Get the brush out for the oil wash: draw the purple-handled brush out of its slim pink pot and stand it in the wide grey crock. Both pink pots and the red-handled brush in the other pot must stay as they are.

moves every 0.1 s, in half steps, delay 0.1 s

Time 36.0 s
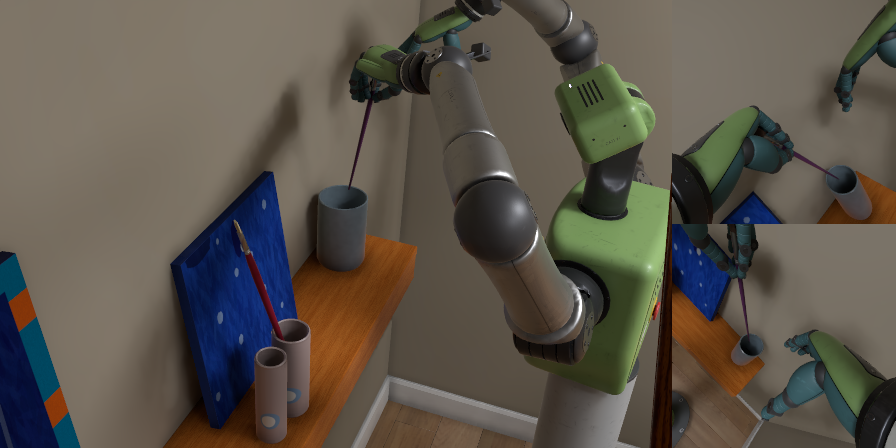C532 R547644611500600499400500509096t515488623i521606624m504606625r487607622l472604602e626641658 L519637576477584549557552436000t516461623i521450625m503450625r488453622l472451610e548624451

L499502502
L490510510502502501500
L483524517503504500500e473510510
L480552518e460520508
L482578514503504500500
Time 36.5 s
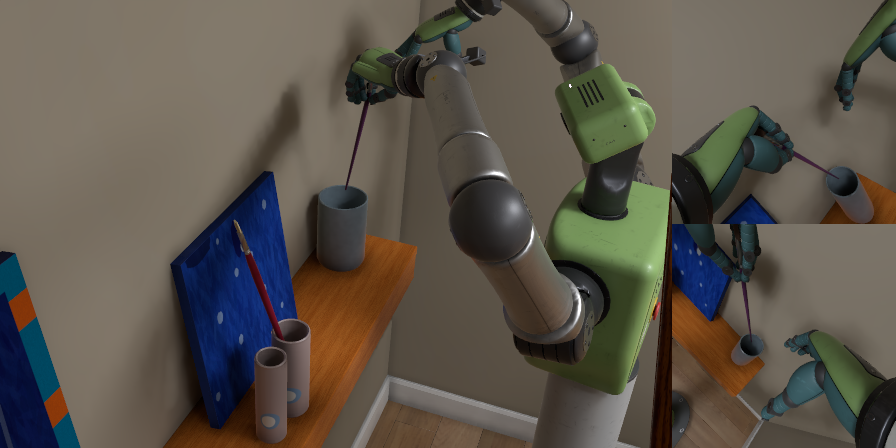C532 R547644611500600499400500509096t515488623i521606624m504606625r487607622l472604602e626641658 L517639578478584550556553436000t516461623i521450625m503450625r488453622l472451610e546624452

L485590514506506499500
L488592513504506498500
L489586512503506500500e460526508
L491580513503506500500
L490572510504506498500
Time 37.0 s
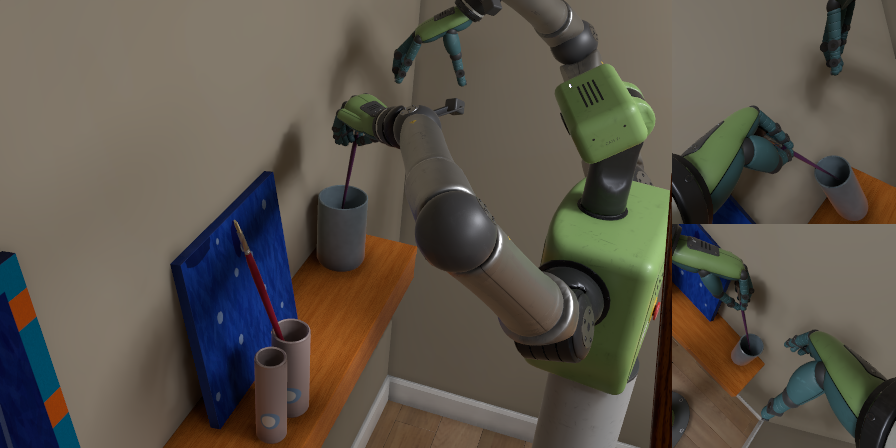C532 R547644611500600499400500509096t515488623i521606624m504606625r487607622l472604602e626641658 L513663582481582553553554435000t516461623i521450625m503450625r488453622l472451610e536630454

L491564509503504500500
L494552508503504500500
L494544508
L497530505
L498516503502500501500
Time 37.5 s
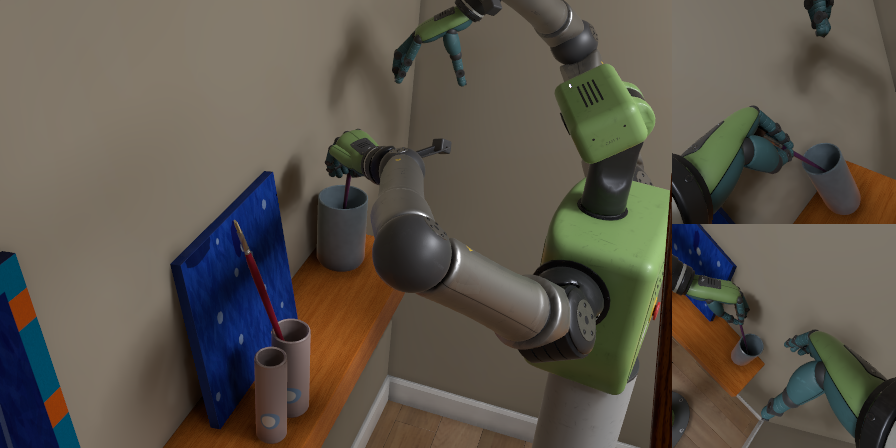C532 R547644611500600499400500509096t515488623i521606624m504606625r487607622l472604602e626641658 L511680584484581556551555434000t516461623i521450625m503450625r488453622l472451610e525639456

L499506502
hold
hold
Lt500494498m501503499r500499500l500499500
L500500497t499507502i501490503m500489503r498487504l496488502
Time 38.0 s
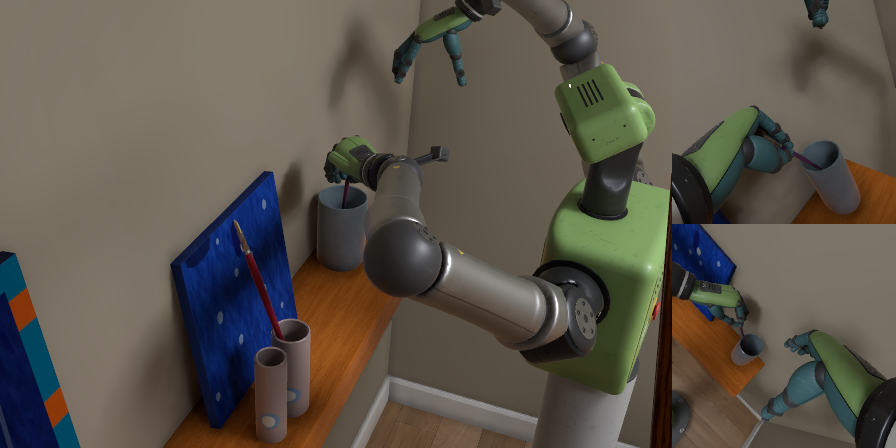C532 R547644611500600499400500509096t515488623i521606624m504606625r487607622l472604602e626641658 L511682585484581557551556434000t516461623i521450625m503450625r488453622l472451610e523641457

L500502497t499531503i501470504m498464504r497465505l495466501
L500502497t500548500i501448500m499451501r499448501l499450494
L500502497t500543497i499458497m501462498r501456497l502462493
Li499472495r503474495
L502500497t500510498m501489497r502489496l503491495
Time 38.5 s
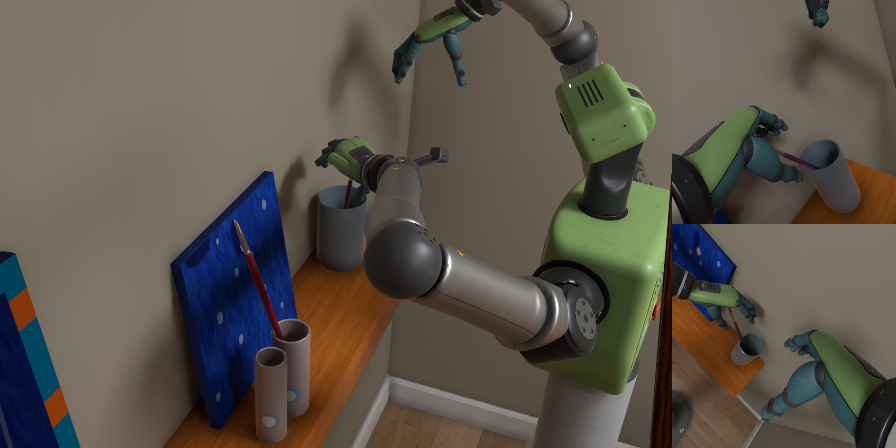C532 R547644611500600499400500509096t515488623i521606624m504606625r487607622l472604602e626641658 L511682584484581557551556434083t515503625i522405627m503405628r486404625l469405607e523642456

L501500496l502495497
L499492492
L498480486l501500500
L502460480
L511442474
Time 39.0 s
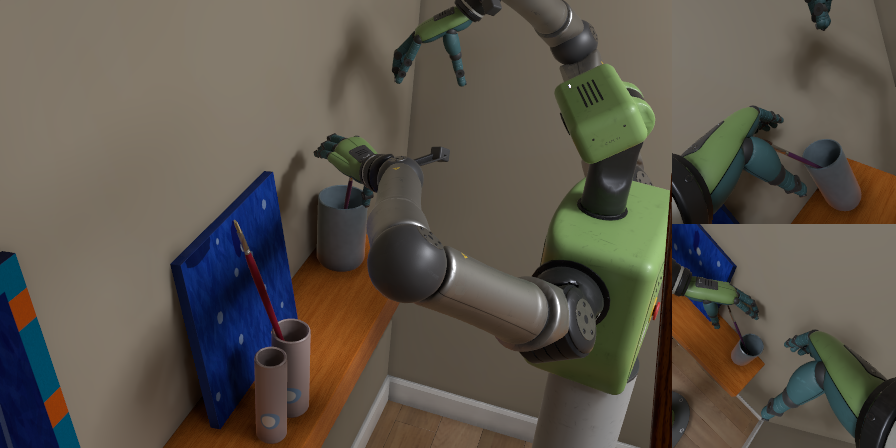C532 R547644611500600499400500509096t515488623i521606624m504606625r487607622l472604602e626641658 L510680582484581557551556435096t515512623i521394624m504394625r488393621l472397602e525641454

L532430479
L554426490498502499500
L569432503l500499500
L571444511500500500500e543462509
L555462512l500499499
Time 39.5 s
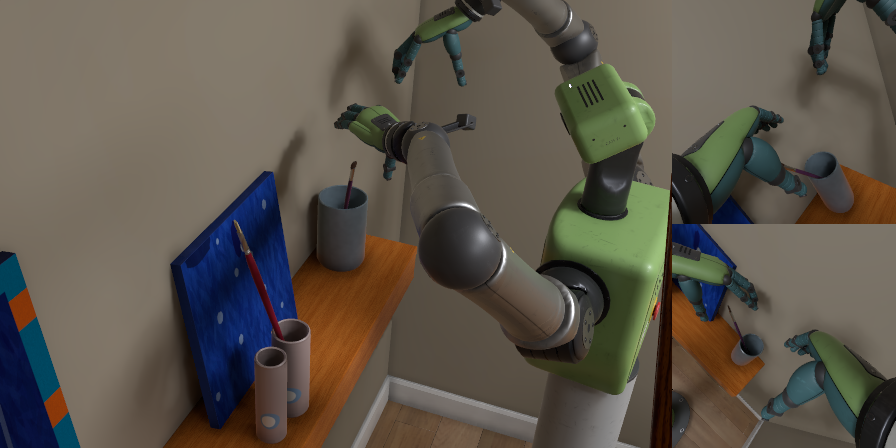C532 R547644611500600499400500509096t515488623i521606624m504606625r487607622l472604602e626641658 L519664578485581557550556434096t515512623i521394624m504394625r488393621l472397603e540630449

L534480507
L517490504
hold
hold
hold
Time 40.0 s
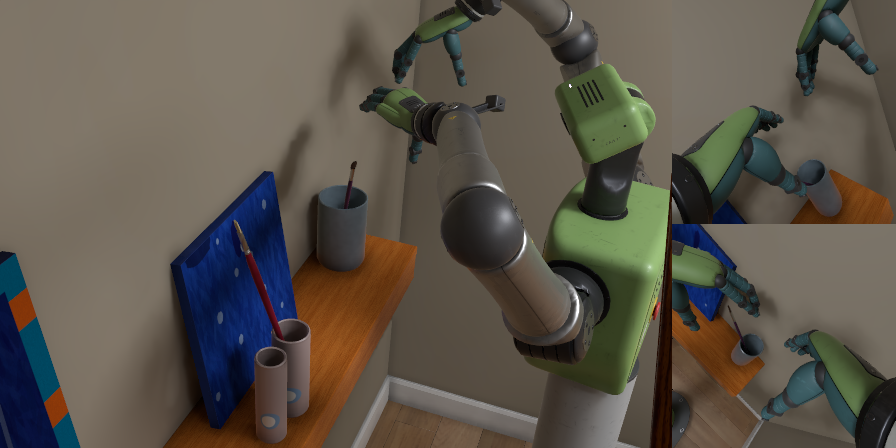C532 R547644611500600499400500509096t515488623i521606624m504606625r487607622l472604602e626641658 L530656580484581557551556434096t515512623i521394624m504394625r488393621l472396602e545626451

Ll500499500
hold
hold
hold
hold
hold
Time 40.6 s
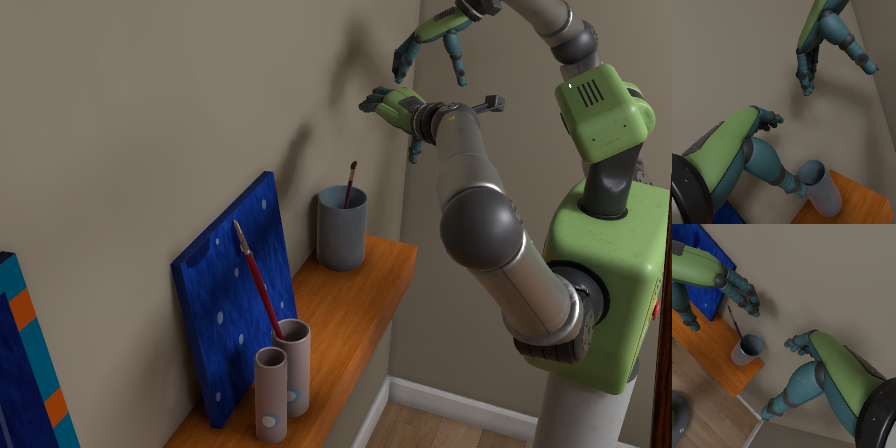C532 R547644611500600499400500509096t515488623i521606624m504606625r487607622l472604602e626641658 L530656580484581557551556434096t515512623i521394624m504394625r488393621l472395602e545626451

hold
hold
hold
hold
hold
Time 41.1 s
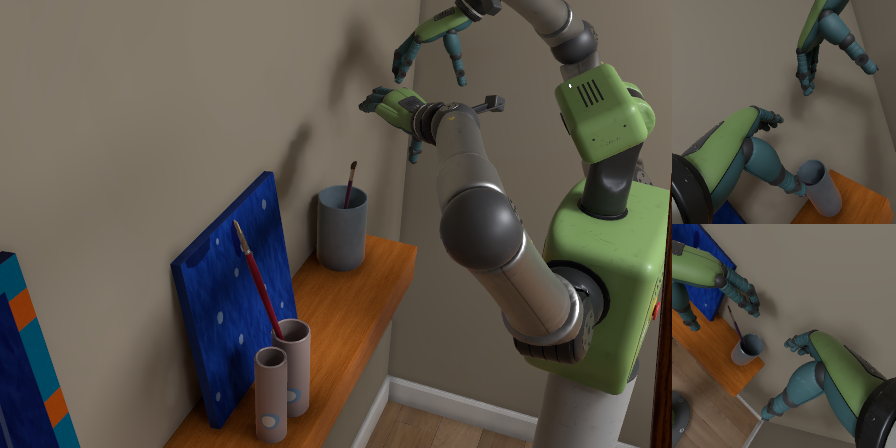C532 R547644611500600499400500509096t515488623i521606624m504606625r487607622l472604602e626641658 L530656580484581557551556434096t515512623i521394624m504394625r488393621l472395602e545626451

done
